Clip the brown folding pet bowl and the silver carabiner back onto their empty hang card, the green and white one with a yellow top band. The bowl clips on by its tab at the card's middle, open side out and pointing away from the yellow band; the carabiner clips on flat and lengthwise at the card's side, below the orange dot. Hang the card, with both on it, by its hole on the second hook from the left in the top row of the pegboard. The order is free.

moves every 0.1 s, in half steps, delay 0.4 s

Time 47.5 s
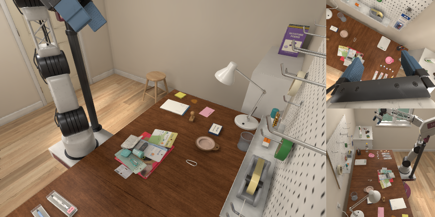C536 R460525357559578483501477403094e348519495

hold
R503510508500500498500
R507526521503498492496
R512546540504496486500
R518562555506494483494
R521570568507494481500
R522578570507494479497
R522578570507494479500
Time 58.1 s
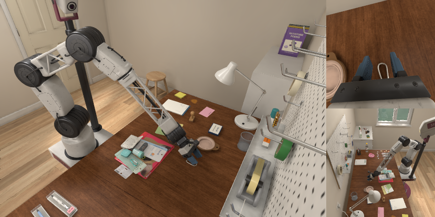C536 R547715426563564457443500418046e412567464

R497532506
R499528504
R500524502
R498520500
R500512500
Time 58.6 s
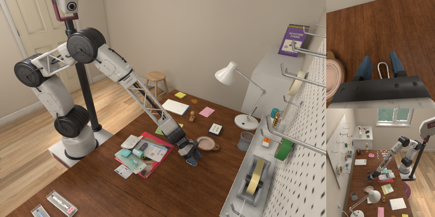C536 R547718426563564457443500418046e413569464

hold
hold
R502502498500500500496
hold
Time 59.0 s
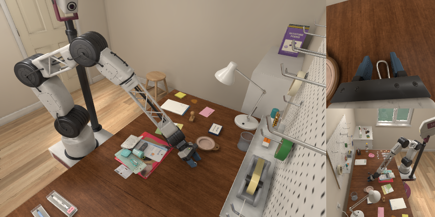C536 R547724427563564457443500418046e414573464

hold
hold
R500502500500500500496
hold
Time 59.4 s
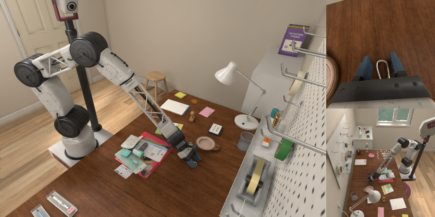C536 R547724427563564457443500418046e415573464

R500502500500500500496
hold
R500502500500500500496
hold
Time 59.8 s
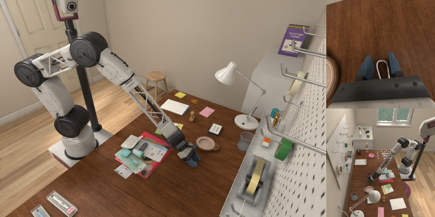C536 R547724427563564457443500418038e415573464

R500502500500500500496
hold
hold
hold
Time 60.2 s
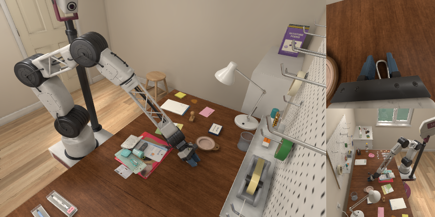C536 R547724427563564457443500418031e415573464

R500480500500500500496
R497456504
R489440521500498500500
R471444544500496500500
R458462569500494500500
R445484585500492500500
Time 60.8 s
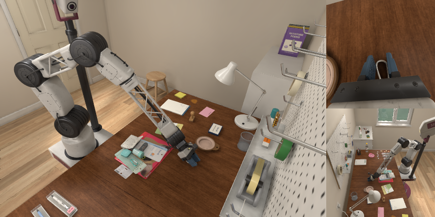C536 R547721427563564457444500417029e413570464

R441496591500492500500
R440498593500492500500
R440498593500490500500
R442498593500490500500
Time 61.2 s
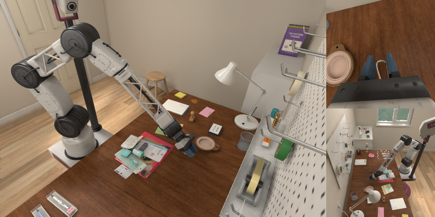C536 R540711438565564459446500416029e402562469

R442498593502490502500
R440498593502490502500
R440498593500492500500
R442500593500492500500
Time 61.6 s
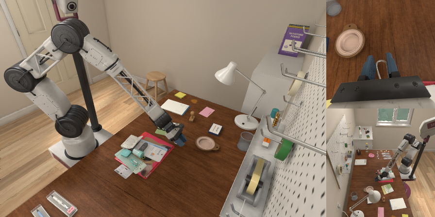C536 R527710458568563463452500412029e390559473

R447512587500492500500
R453522576502492500500
R469534548502494500500
R485540522
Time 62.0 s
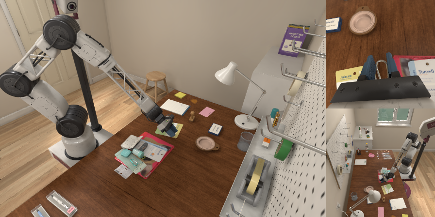C536 R514709478570564467458500409029e381556476

R497530508
R500516502
R500506500
hold
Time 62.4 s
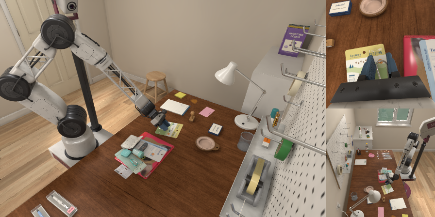C536 R506715491571564471462500408029e381559477

hold
R500510498
R500520498
R500522498
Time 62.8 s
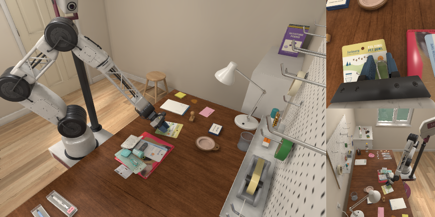C536 R505718492571564471462500407029e382560478

R500516500
R498512500
R500506500
R500502500500502500500
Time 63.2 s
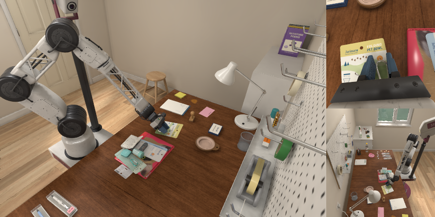C536 R505720492571564471462500407029e383561478

hold
hold
hold
R500500500500500500510
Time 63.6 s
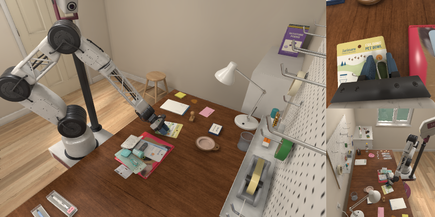C536 R505723492571564471462500407029e384563478

hold
hold
hold
R498496502
R493486503
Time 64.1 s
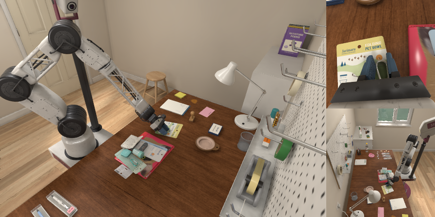C536 R505723492571564470461500408030e384563479

R487484504
R481492505
R483498504
R492498503
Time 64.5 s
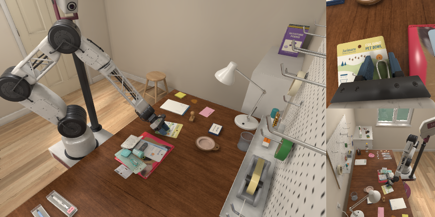C536 R504722492571564470461500408039e383562478

hold
hold
R500500500500500500496
hold
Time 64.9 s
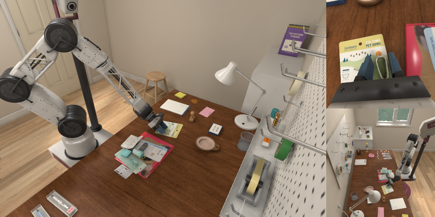C536 R501720493571564470461500408039e381561478

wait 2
R500500500500500500496
hold
R500500500500500500496
hold
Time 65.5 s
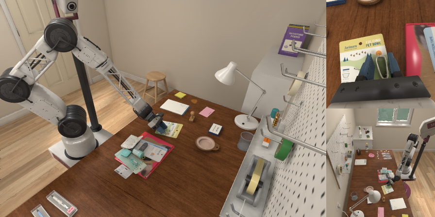C536 R501720493571564470461500408035e381561478

R500500500500500500496
hold
R500500500500500500496
hold
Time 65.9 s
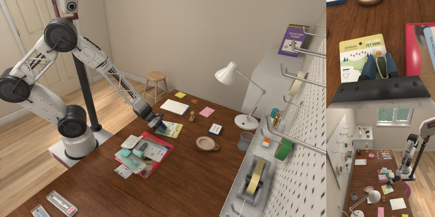C536 R501720493571564470461500408027e381561478

hold
hold
R500504500
R500512500
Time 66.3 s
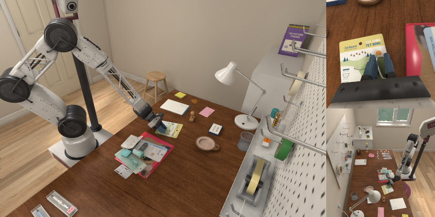C536 R501720493571564470461500408019e381561478

R500516500
R500518500
R498522500
R498528500
R498530498
R499530496
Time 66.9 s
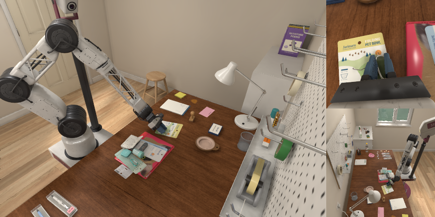C536 R502722493571564470461500408019e381562478

hold
hold
R499508496
R501484494
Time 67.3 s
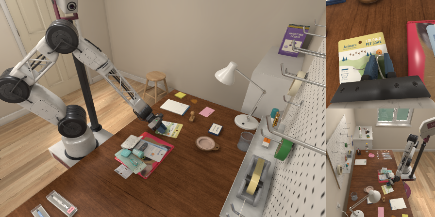C536 R501722494572563471461501408019e381563478

R511448492
R524422489498500502506
R552436477498502502500
R580464465500504500512
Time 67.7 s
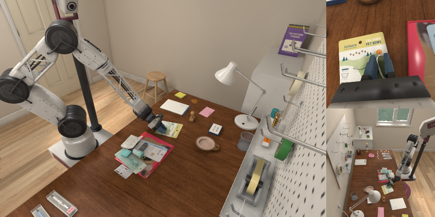C536 R501722493572563471461501408019e381563478

R593484459500504500500
R597492457500504498513
R597496457500504498500
R597496457498504498506
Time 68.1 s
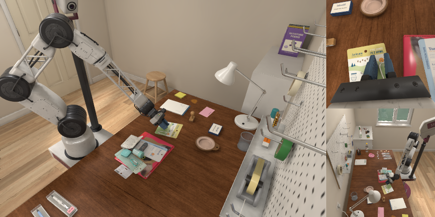C536 R507710490571564470461500408019e379555477

R597496459498504498500
R597498459500504500506
R597498457500504500500
R597496457498504498506
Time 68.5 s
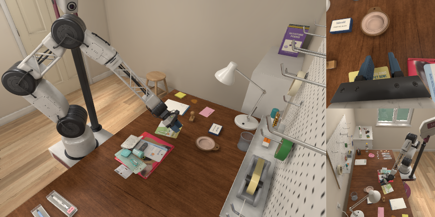C536 R528708481570564468458500409038e393557478

R597496459498504498500
R597496459500504498506
R597496459500504498500
R595498459500504498506
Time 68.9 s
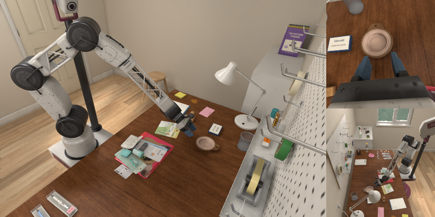C536 R552707471569563465455500411056e413561477

R590504460498504498500
R579516467
R551526479500502500500
R523534491
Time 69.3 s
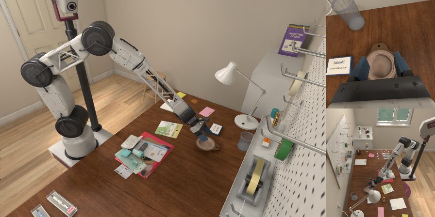C536 R570706463569563463453500412062e426564475

R506526499
R500514500
hold
hold
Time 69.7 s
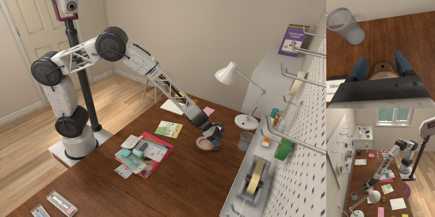C536 R587710456568563462451500413068e441571473

hold
R497514504
R495528505500502500500
R495534505
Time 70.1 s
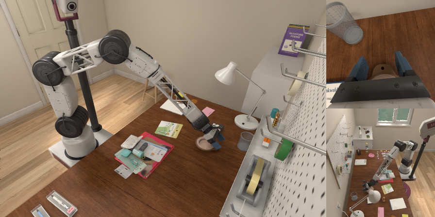C536 R587713456568562462451500413068e442572473

R495530503
R498524502
R500518500
R500512500
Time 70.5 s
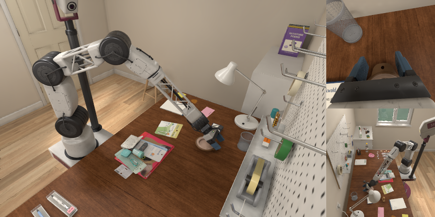C536 R587717456568562461450500413068e443575473

hold
hold
R500500500500500500494
hold
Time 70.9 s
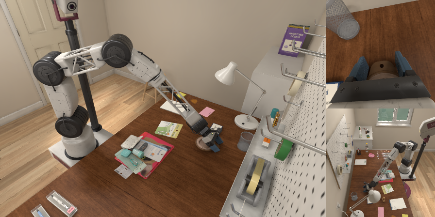C536 R586721457568562461450500413068e444577474

hold
R500500500500500500494
hold
R500500500500500500494
hold
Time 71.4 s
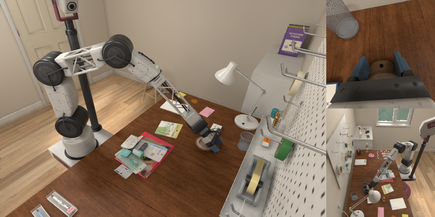C536 R586722457568562461450500413062e444578474

R500500500500500500494
hold
R500500500500500500494
hold
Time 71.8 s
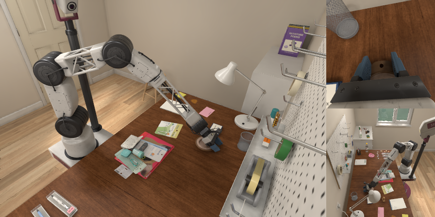C536 R586722457568562461450500413050e444578474

hold
hold
R500500500500500500494
hold
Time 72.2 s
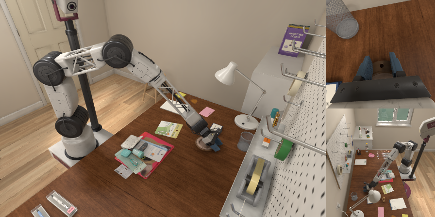C536 R586722457568562461450500413043e444578474

hold
R500480500
R495458503
R480442513
R460442523500498500500
R438458538500494500500
R418484549500494502500
R412496554500494500500
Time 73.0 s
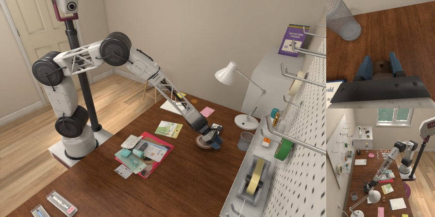C536 R584715458568562461450500413043e440572474

R412498554500494500500
R410500554500494502500
R410498554500494500500
R412498554500492500500
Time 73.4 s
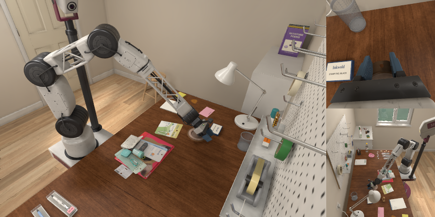C536 R568709468570562464454500411043e425566477

R412498554502492500500
R412498554502494502500
R412498554500494502500
R412498554500494500500
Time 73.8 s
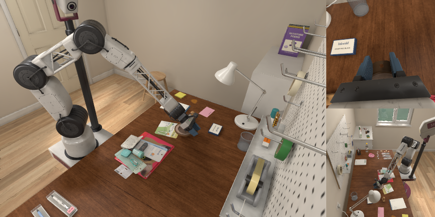C536 R549708479572562467458500409043e409562479

R412498554500494500500
R411498556500492502500
R412500554500492502500
R418512549502494500500
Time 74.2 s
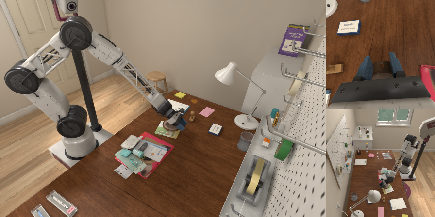C536 R532708489573562470462500407043e398559480

R431526543502496500500
R458536528
R482536512500498500500
R495526503
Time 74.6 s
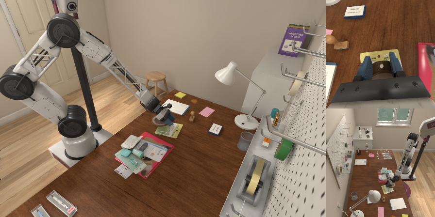C536 R511709502574562474467500405043e382556479

R500514500
R500506500
hold
hold
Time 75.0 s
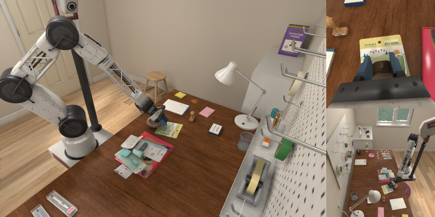C536 R505716506575562476469500405043e382560480

hold
R498510500500498502500
R496520497
R496522497500498500500
R498516500
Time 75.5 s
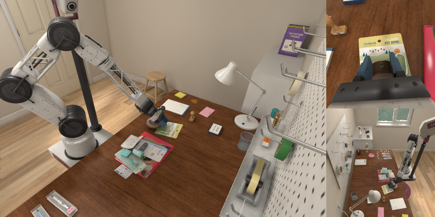C536 R505716506575562476469500405043e382560480

R500510500
R500506500
hold
hold
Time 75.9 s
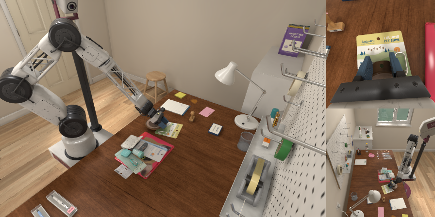C536 R504720506575562476470500405043e383562480

R500500500
hold
R500500500500500500517
hold
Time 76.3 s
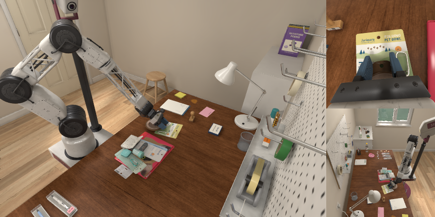C536 R504721506575562477470500405043e383563481

hold
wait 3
R500498500
R500478500
R500460502500504500504
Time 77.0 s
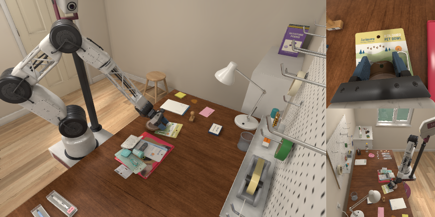C536 R504721506575562477470500405060e383563481

R497468504502516500500
R493486507502528502504
R490496511502536502500
R488500510502538502504
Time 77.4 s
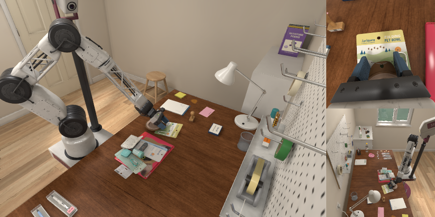C536 R504717506574562476469500405064e382560480

R488502510501538504500
R488502510501538504504
R488502510500538502500
R488502510500538502504
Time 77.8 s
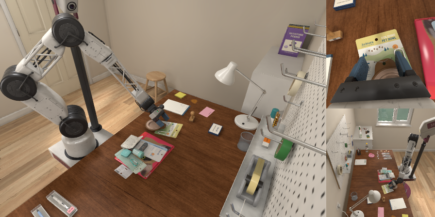C536 R502715508566564460447501415072e388556485

R490500513502538502500
R488500510502538502504
R488500510501536504500
R490502513501534504500
